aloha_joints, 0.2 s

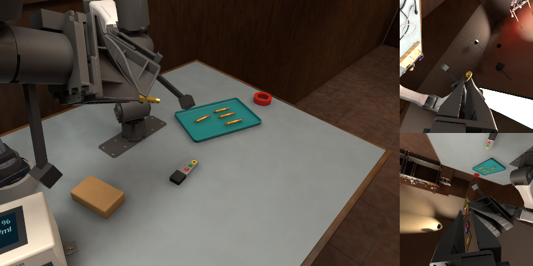R joints 53 2 86 28 60 -42, 294 112 306, 7 92 -38, -89 -11 -44, 19. L joints 24 -63 154 -10 62 -54, 288 144 292, 60 -79 14, 34 41 85, 9. Camera 584 -111 527, -46 64 -62, 79 62 5
[0.424, -1.105, 2.694, -0.177, 1.080, -0.949, 0.12, 0.930, 0.029, 1.506, 0.482, 1.056, -0.731, 0.26]

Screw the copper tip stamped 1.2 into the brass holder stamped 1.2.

[0.424, -1.105, 2.694, -0.177, 1.080, -0.949, 0.05, 0.942, 0.014, 1.531, 0.525, 1.036, -1.178, 0.26]
